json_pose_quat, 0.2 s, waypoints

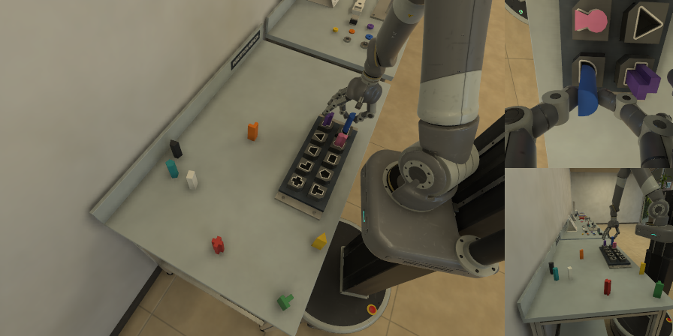R 153 -381 138, -1 0 -100, 95 -30 0, 16, tips 0 -21 175, 30 95 176, 0 18 177, -30 94 176. Base. Camera 417 410 927, 7 -52 -85, -98 -19 3
{"arm": {"position": [0.153, -0.381, 0.138], "rotation": [0.001, -0.807, -0.590, 0.003], "gripper": 0.016, "thumb": [0.000, -0.021, 0.175], "index": [0.030, 0.095, 0.176], "middle": [0.000, 0.018, 0.177], "ring": [-0.030, 0.094, 0.176]}, "base": [0.000, 0.000, 0.000]}

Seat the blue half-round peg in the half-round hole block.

{"arm": {"position": [0.152, -0.379, 0.133], "rotation": [0.001, -0.810, -0.587, 0.006], "gripper": 0.001, "thumb": [0.000, -0.008, 0.170], "middle": [0.000, -0.002, 0.169]}}
